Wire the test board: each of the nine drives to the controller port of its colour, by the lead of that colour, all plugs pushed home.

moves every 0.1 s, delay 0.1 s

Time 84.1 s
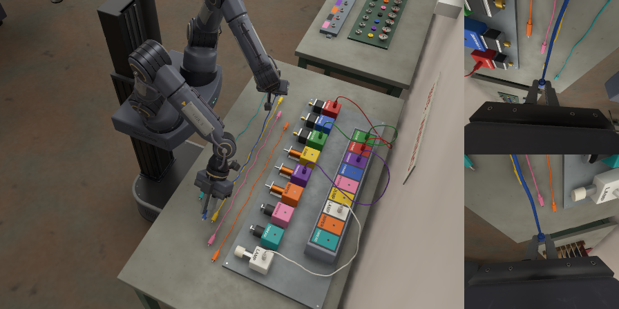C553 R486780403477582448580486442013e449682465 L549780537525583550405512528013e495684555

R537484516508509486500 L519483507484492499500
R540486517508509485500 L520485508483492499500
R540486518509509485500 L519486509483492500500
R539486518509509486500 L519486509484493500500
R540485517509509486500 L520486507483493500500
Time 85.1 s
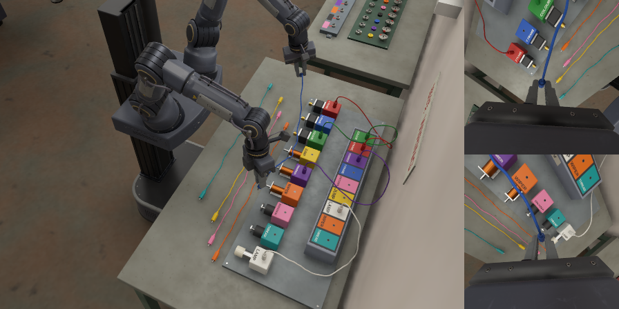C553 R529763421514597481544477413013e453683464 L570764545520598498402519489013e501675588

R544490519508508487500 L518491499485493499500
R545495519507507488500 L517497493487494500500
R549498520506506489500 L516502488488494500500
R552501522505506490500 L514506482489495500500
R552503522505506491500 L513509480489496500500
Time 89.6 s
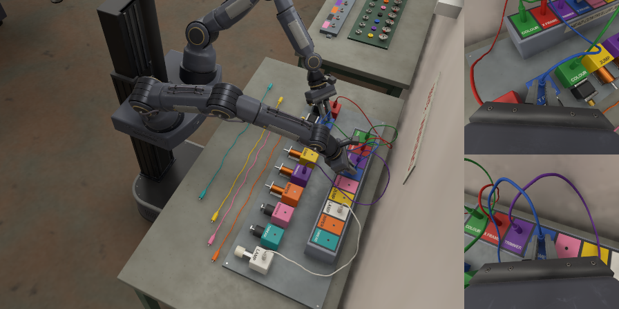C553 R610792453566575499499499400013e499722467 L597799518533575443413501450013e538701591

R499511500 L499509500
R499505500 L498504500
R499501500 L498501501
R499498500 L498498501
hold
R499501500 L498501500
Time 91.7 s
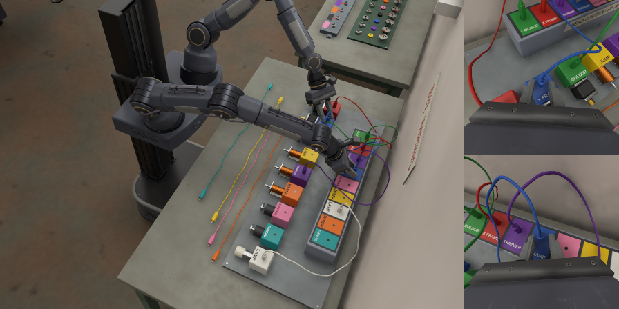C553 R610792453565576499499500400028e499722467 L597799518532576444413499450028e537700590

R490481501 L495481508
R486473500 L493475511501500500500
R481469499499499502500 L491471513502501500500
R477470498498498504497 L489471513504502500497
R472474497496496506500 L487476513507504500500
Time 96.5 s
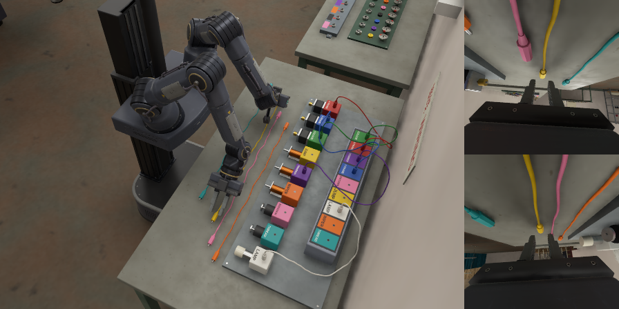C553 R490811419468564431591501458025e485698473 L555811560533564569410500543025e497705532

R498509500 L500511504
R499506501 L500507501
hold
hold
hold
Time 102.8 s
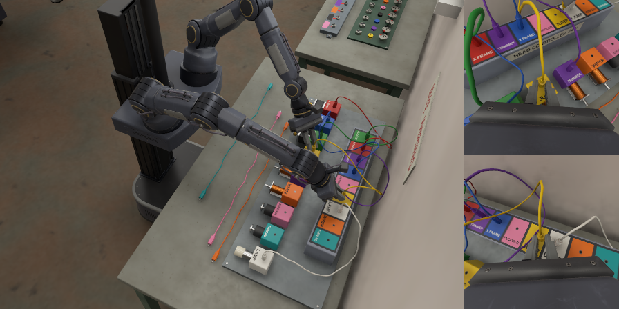C553 R595787424564577500500500400013e488719454 L578795478532576444413500451014e523698558

R507499510
R506499508 L499499501
L499500501
R500500502
R498501501 L499501501
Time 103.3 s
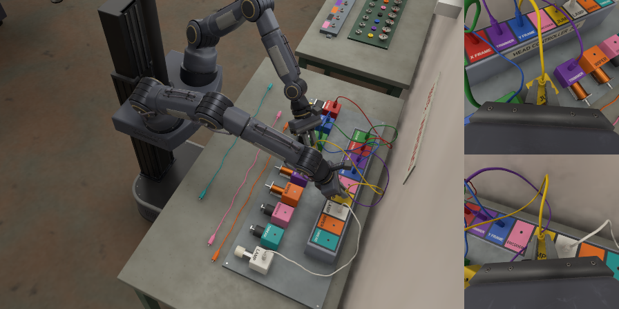C553 R598789427564577500500500400013e491720456 L578796478532576444413500451014e523699558

R498502501 L499503501
R499503501 L499504501
R499504501 L499504501
R499503501
L499503501
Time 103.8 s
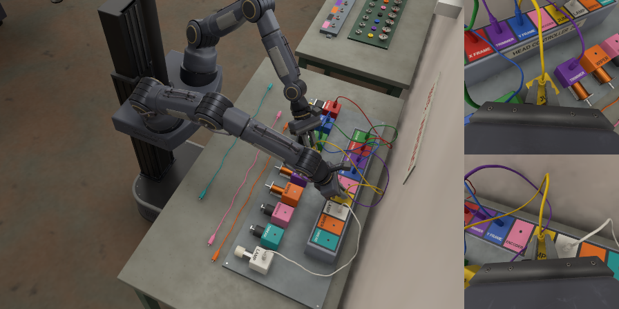C553 R598790427564577500500500400013e491721456 L578797478532576443413500451014e524699558

hold
hold
R499506501 L499506501
R499509501 L499509501
R499512501 L499510501
R499515501 L499511501
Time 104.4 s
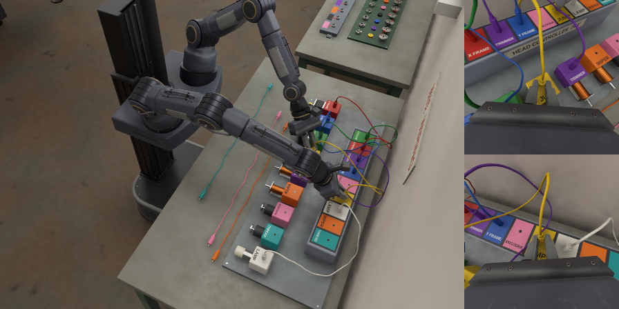C553 R598790427565576500499500400013e491721456 L578798478533575443413500451014e525700558

R499516501 L499513501
R499514501 L499512501
hold
hold
R499508501 L499506501
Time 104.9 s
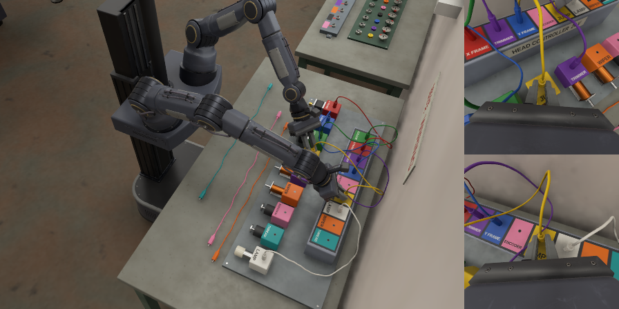C553 R598791427566575499499500400013e491722455 L578799478533575442413500451014e526701558

R499502501 L499502501
R499499501 L499499501
R499497501 L499498501
R498499501 L499500501
R498502501 L499502501
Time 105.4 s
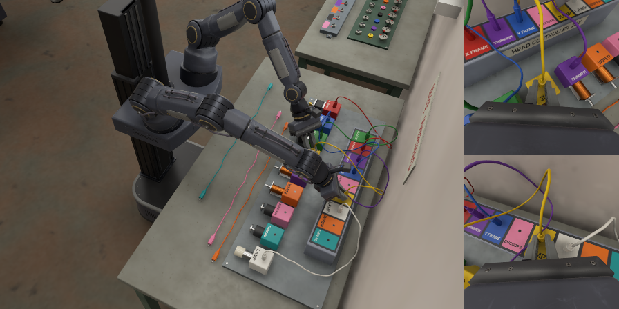C553 R598791427564577500500500400013e491722456 L578799478532576444413500451014e525701557

L499503501
hold
hold
R499502501500500501514 L499502501501500500514
hold
hold
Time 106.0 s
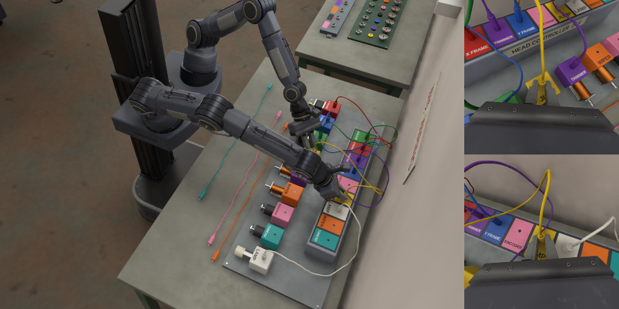C553 R598791427564577500499500400013e491722456 L578799478532576443413500451014e525701557

R499500501
hold
L499498501
hold
hold
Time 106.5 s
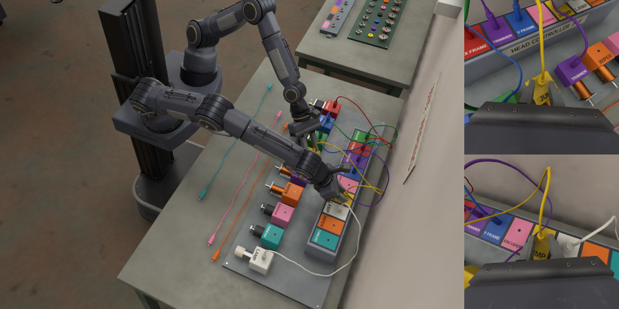C553 R598792427564577500499500400027e491722456 L578799478532576444413500451028e525701557

R497495501 L498495503
R495490501 L497490505
R491481501 L495481508
R487474502 L494474512
R482469503499499501500 L492470516501501500500
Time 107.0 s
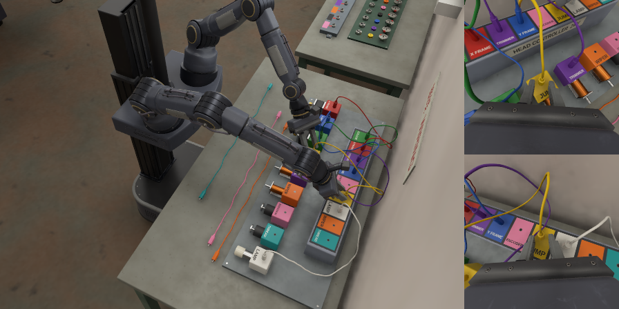C553 R596788427564577500499500400027e489718456 L577795479532576444413500451028e523697559

R477469503498498503500 L491471520504502500500
R472473504496496507500 L489476523508503501500e475481506
R469480506495494510500 L489483526511504501500e476484503
R466485508493492512500 L490488529513506500500e479487502
R462488508492491514500 L490492532516507500500
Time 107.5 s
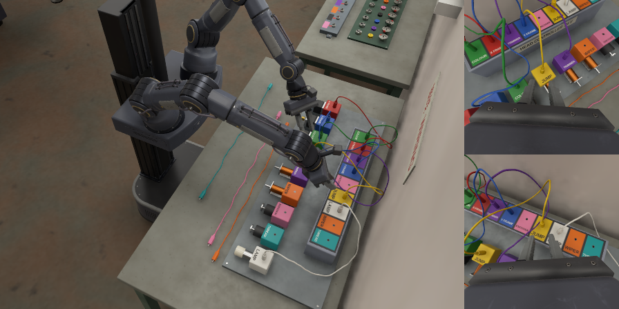C553 R585774428559581499504496400027e480704459 L572783489529581449411503454028e511686565

R461489508491491514500 L489494533517508501500
R461489508491491515500 L489494533517508501500
R462489508491491515500 L489493533517508500500
R462489508492491515500 L489493533517508500500
R461489508491491515500 L489494534517507500500
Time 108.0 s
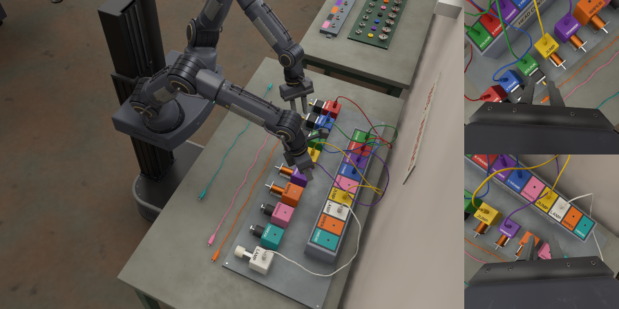C553 R563768432535593492525482405027e472692465 L566778507522594474405514471028e502681566

R461492508491491514500 L489495533517507500500
R462498508492491514500 L489499533516508500500
R461505507492491515500 L489505534516508501500
R460514508491491515500 L490511534517507501500
R459521508491491515500 L489515535517507500500
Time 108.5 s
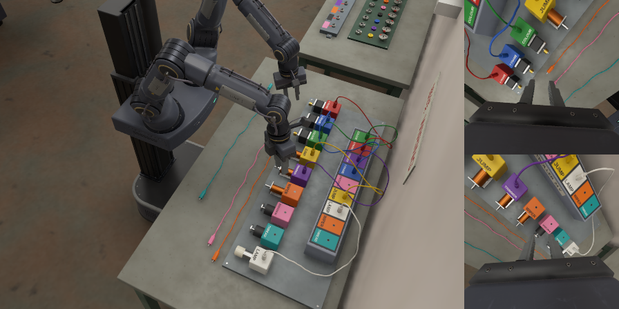C553 R544765435514597481544477413027e464685471 L560777523520598498403520489028e497679568

R460524507491492514500 L489517534516507500500
R459525508491491514500e500495512 L488518536517508500500
R459525508492491515500 L489518536517508500500
R459525508491491515500 L489517535517508500500e493507481
R460525507491492514500 L490517534517507501500e493509479
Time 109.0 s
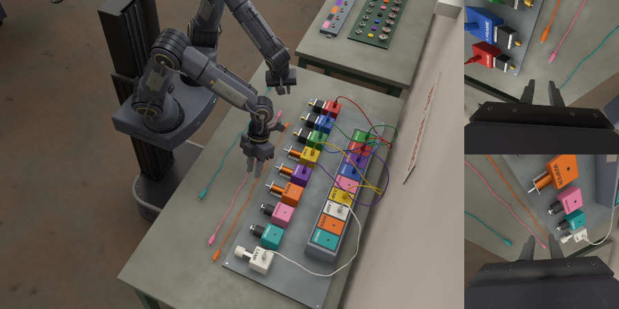C553 R520779438491593464566478428027e462681477 L554786544521594528402518511028e494680562

R459525507491491514500 L489518535517507501500
R460524507492491515500 L489517535516508500500
R461523508492491515500 L490516535516508500500
R461523508491492514500 L490516534516507500500
R461524508491492514500 L490517534517507500500
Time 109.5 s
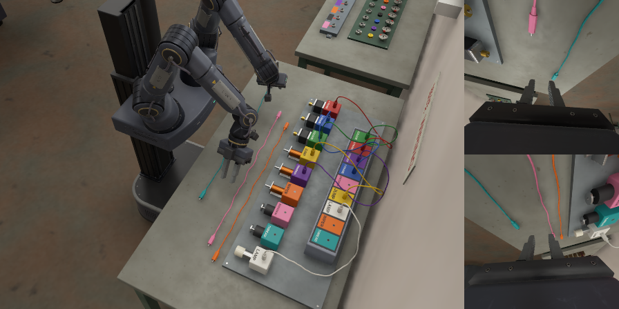C553 R501791441477582448580486442027e467682482 L549795560525583550405512528028e490685551

R466521506493492512500 L491514529514507500500
R470518505494493511500 L492512526512506500500
R478512504495495508500 L494508519509504500500
R487507504497497505500 L496505511506502500500
R494503502 L498502505
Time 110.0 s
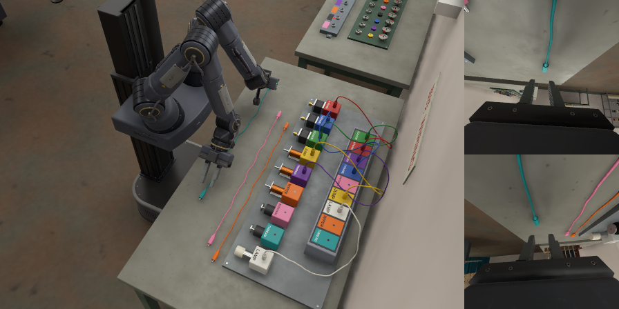C553 R482803444468567433590498456027e481689490 L544803576532567567409502541028e488696537

hold
R499499501 L499500501
hold
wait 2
R498503499500500500496 L500503503500500500496
R497508497 L501508505
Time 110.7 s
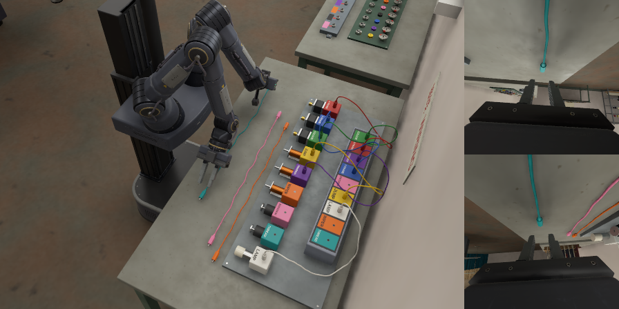C553 R480804444467565431590500457027e482690491 L543804578532565569409500542028e487697536

R495514494499501500500 L502514508500499500500
R494518492 L503518510
R495519494 L502518509500499500500
R497516497 L501515505
R498510499 L500511503500499500500
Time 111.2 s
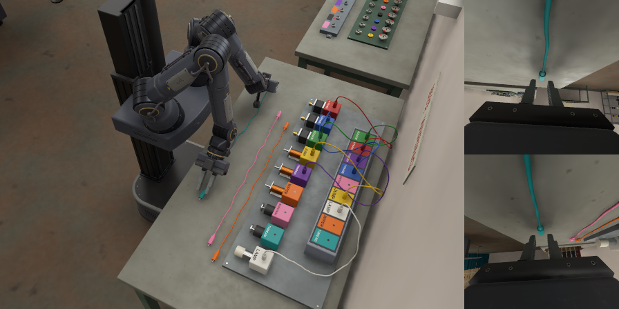C553 R478812441467564431590500457023e490697490 L545812582531564570409500541024e492704531

R499505500 L499506501
hold
R500500501
R500499501500500500476 L500500501500500500476
hold
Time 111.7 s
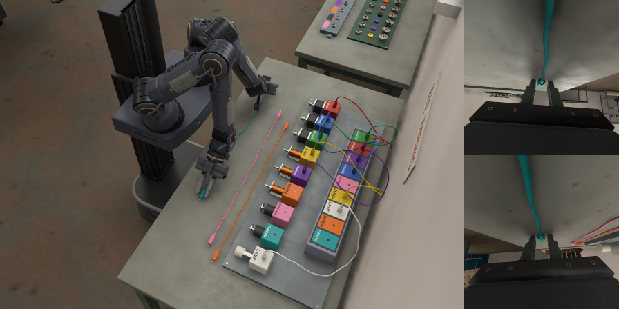C553 R478815441467564431590500457023e493700490 L545815582531564570408500540024e493707529

hold
R499500501
hold
hold
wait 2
R501493500501501499500 L501493499498500500500
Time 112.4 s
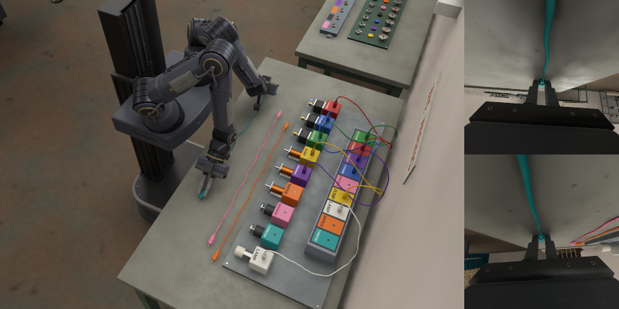C553 R478815441467564431590500457013e493700490 L545815582531564570408500540013e494708529

R504485500502502497500 L502484497497499500500e497482512
R507472500503503495500 L504472495494497499500
R510462500504503494500 L507462493492495499500
R512456500505504493500 L508456491491495499500
R513455499506504492500 L509455491491495498500
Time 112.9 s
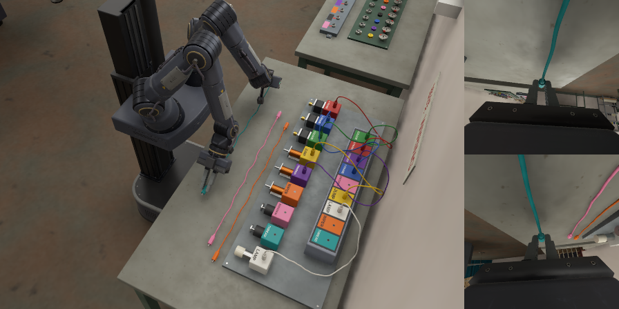C553 R481804440469569435588496453013e479688486 L547804580528570566407504536013e492694540

R513455499506504492500 L509455491491495498500
R511458499505504493500 L508458492492495499500
R509468500503503495500 L507468494494496499500
R506480500502502497500 L505480496496498499500
R502490500 L502490499
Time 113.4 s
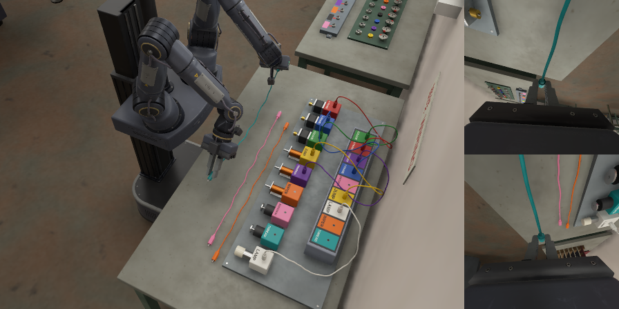C553 R487782440474579445584490446013e452676481 L552782575525579556404511527013e488678563

L500497500
Le498502496
hold
hold
hold
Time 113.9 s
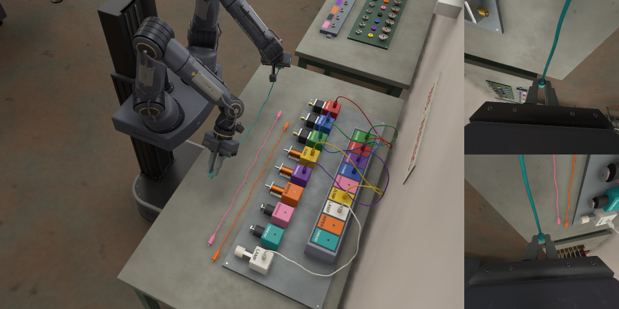C553 R488780440474580446583490446013e450676481 L552780574525580555404512526013e487677565

B500498500
B500491500
B500479500
B500467500
R498501497 B501457500
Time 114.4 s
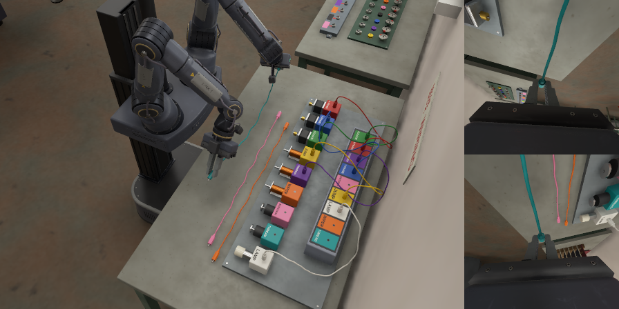C553 R487779437474580445583490446013e448676477 L551780572525580555404512526013e485677561

B501448499
B500442499
B500437500
B501435500
B501435500
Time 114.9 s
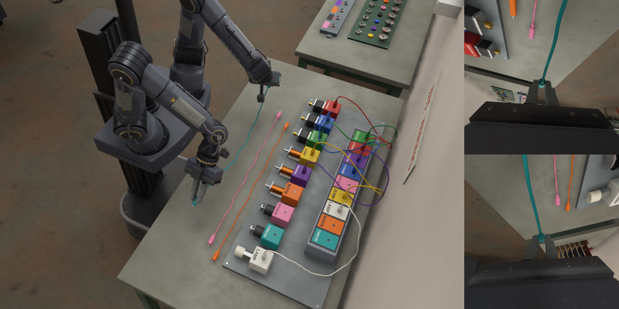C553 R474780410474580446583490446013e436676451 L539780545525580555404512526013e473677535

B500436500
B500441499
B500447499
B501453500
B501463500
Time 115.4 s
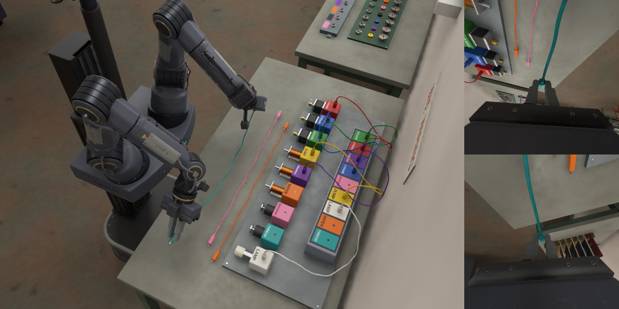C553 R460780379474580446583490445013e422676421 L525779514525579555404512527013e459677504

B500473500
B500485500
hold
hold
hold
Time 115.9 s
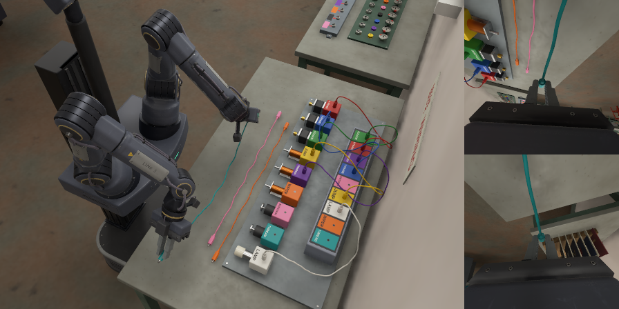C553 R455780368474580446583490445013e417676409 L520779502525580555404512527013e454677493

hold
hold
hold
hold
hold
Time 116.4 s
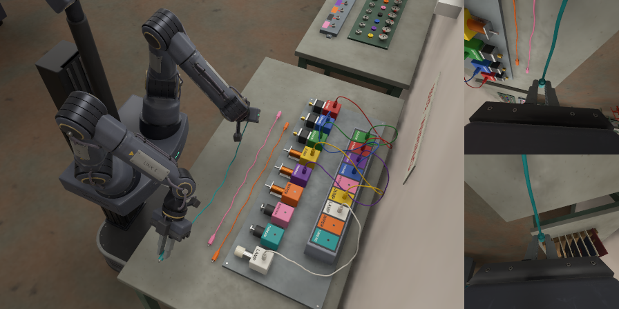C553 R455780368474580446583490445013e417676410 L520780503525580555404512527013e454677493

hold
R501498500501501499500 L502498498498499500500
R504497500502502497500 L505497495496498499500
R508494499504503494500 L509494491493496499500
R512491498506504491500 L514492486489495499500
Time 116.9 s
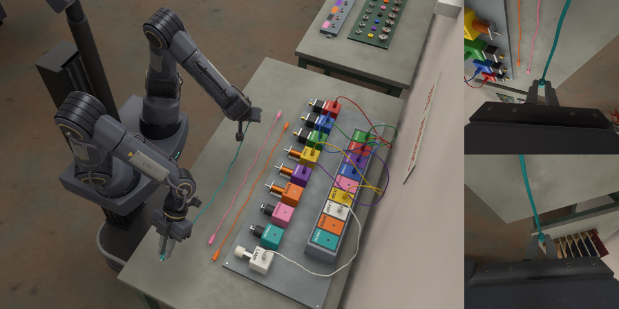C553 R457779368475582448582489443013e417676409 L522779501525582552404514524013e455677494

R516489497508506488500 L519490481486493499500
R518489497509507487500 L522489478484492498500
R519488496510508487500 L523487477483491497500
R519487496510508487500 L522487477483491498500
R519487496509507486500 L523487477483491498500
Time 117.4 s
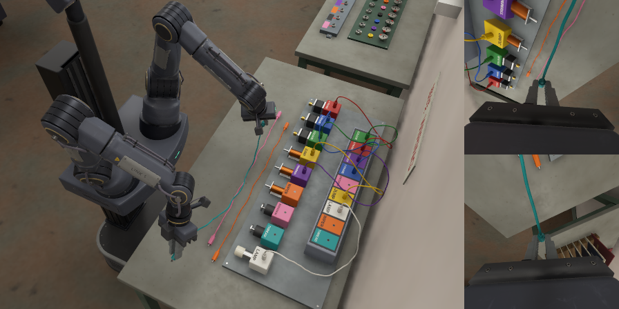C553 R466773366489593465570482431013e410676406 L533773490522592532402521505013e461676501

R519486497509507486500 L523487476483491498500
R520486496510508486500 L523487476483491498500
R520486496510508486500 L524486476483492498500
R519486496509507487500 L524486477483492497500e511504501
R519485497509507487500 L523486477483491497500
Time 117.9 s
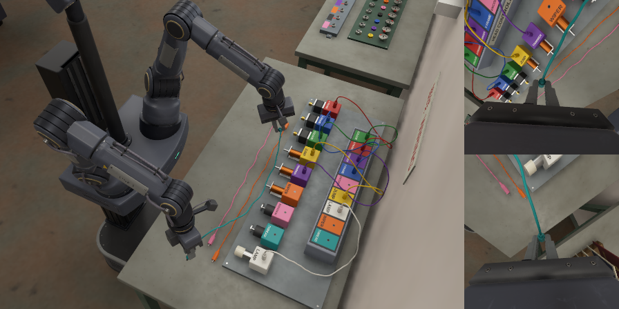C553 R477766364510598483555480419013e407676404 L547766477522597505404523482013e468677505

R520486497509507487500 L523487476484491498500
R522488499509507487500 L523487474485492498500
R524492504508506488500 L520491468486493498500
R527496510507506489500 L517494462487493498500
R530502518506505491500 L515498455489494498500
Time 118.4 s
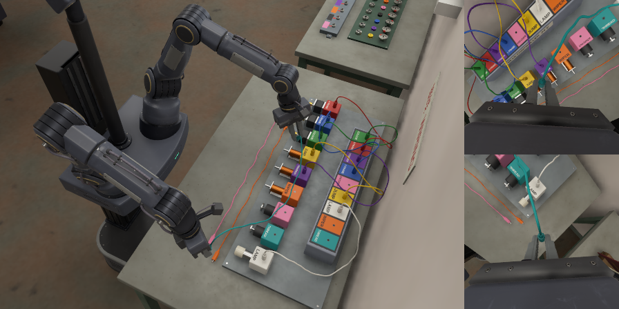C553 R490760364531595497539484409013e407677401 L559760461527594482410518461013e474680503

R533506523505504493500 L513501450490496499500
R534507526505503493500 L511503448491496499500
R536508527505503493500 L511503446492496499500
R534508526504504494500 L511503446492496498500
R535508527504504494500 L511503446492496498500
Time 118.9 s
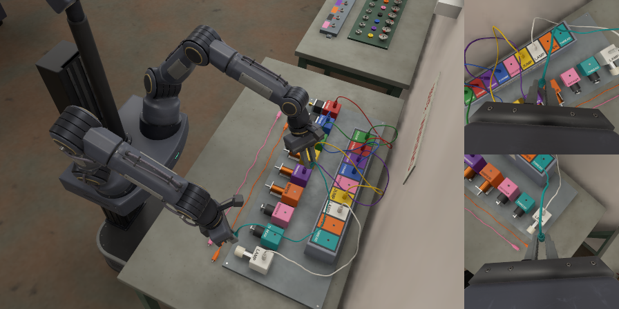C553 R509764377543590504531489405013e415679401 L567761433531590469414513451013e482689491

R535508527504503493500 L511503448492496499500e511528469
R536508528505503493500 L511503446491496499500e512533469
R535508527505504493500 L511504446491496498500
R533510525505504493500 L511505449492496498500
R528513520504503494500 L510509458493496499500
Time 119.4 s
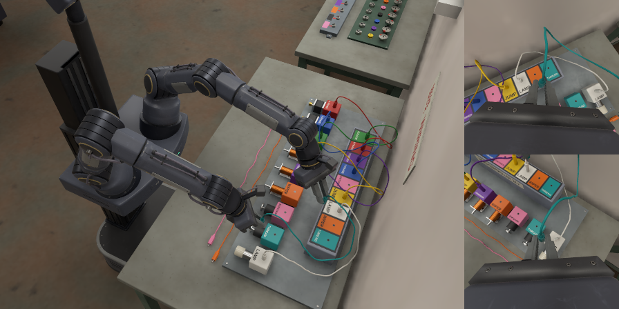C553 R528770391554584508523495403013e428682402 L574764403536584459418507442013e488705475

R523518516503503495500 L509515466493497499500
R517524510503502495500 L507522478494497499500
R510529504502502496500 L506527489495498499500
R506529500502502497500 L505528495495498499500
R504525499502501497500 L504526499496498499500
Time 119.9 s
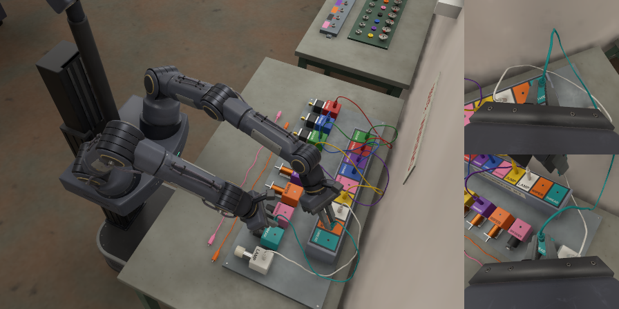C553 R538782397561579510518499402013e438689399 L579776389540578452422501438013e494723467

R502518499 L502518500
R500512500 L500512500
R500504501500500499500 L499504501499500500500
hold
R499499501
